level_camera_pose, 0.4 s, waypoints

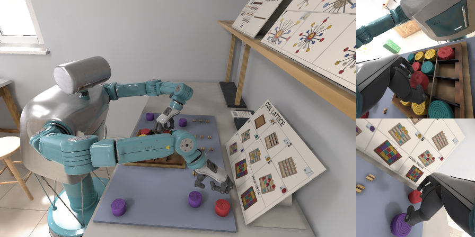R 123 543 441, -1 100 0, 96 1 -27, 33, tips 16 14 109, 15 80 110, 6 44 74. L -60 536 768, -1 100 0, 75 0 66, 25, tips 16 -19 107, 16 -74 107, 6 -45 63. Base. Camera 616, 1 51 86, 100 -1 0
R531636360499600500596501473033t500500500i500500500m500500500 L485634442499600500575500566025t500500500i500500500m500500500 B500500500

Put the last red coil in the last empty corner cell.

R539641351501600500591499459033m500500499 L485634442500600500575500566010t500494499i501506498
